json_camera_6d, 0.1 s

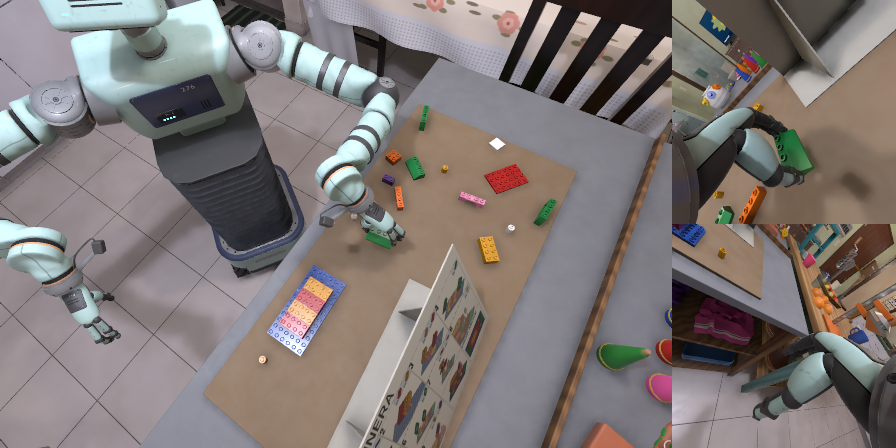R -488 202 747, 6 44 90, 37 82 -43, 76, tips 12 -5 104, 17 84 105, 4 84 105. L 101 28 809, 7 44 90, -92 -31 22, 57, tips 7 -9 104, 18 -78 107, 4 -79 105. Base. Camera 819, -6 -44 -90
{"right": {"position": [-0.488, 0.202, 0.747], "rotation": [0.926, -0.359, 0.118, 0.374, 0.824, -0.425], "gripper": 0.076, "thumb": [0.012, -0.005, 0.104], "index": [0.017, 0.084, 0.105], "middle": [0.004, 0.084, 0.105]}, "left": {"position": [0.101, 0.028, 0.809], "rotation": [-0.377, 0.842, -0.385, -0.924, -0.312, 0.220], "gripper": 0.057, "thumb": [0.007, -0.009, 0.104], "index": [0.018, -0.078, 0.107], "middle": [0.004, -0.079, 0.105]}, "base": [0.000, 0.000, 0.000]}

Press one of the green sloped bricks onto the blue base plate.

{"right": {"position": [-0.488, 0.201, 0.747], "rotation": [0.926, -0.360, 0.116, 0.374, 0.824, -0.426], "gripper": 0.077, "thumb": [0.012, -0.005, 0.104], "index": [0.017, 0.084, 0.105], "middle": [0.003, 0.084, 0.105]}, "left": {"position": [0.062, 0.061, 0.794], "rotation": [-0.401, 0.832, -0.384, -0.914, -0.337, 0.225], "gripper": 0.042, "thumb": [0.014, -0.054, 0.089], "index": [0.017, -0.050, 0.105], "middle": [0.004, -0.056, 0.101]}, "base": [0.000, 0.000, 0.000]}
